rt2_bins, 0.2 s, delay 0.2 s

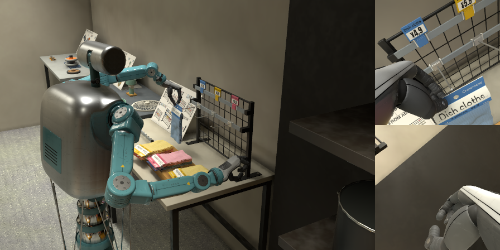R 379 -565 263, 81 -14 -57, 56 -10 82, 6, tips 18 32 107, 18 62 108, 6 43 74. L 628 176 293, -5 -25 -97, -98 21 0, 0, tips 17 -41 123, 21 -54 125, 5 -56 125. Base. Camera -676 -1474 1005, 60 71 -37, 76 -64 0

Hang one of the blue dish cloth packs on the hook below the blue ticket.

0 128 128 128 128 128 128 240 128 128 128 128 128 128 128 128 128 137 126 127 126 113 142 255 128 128 128 128 128 128 128 128 128 128 128 128
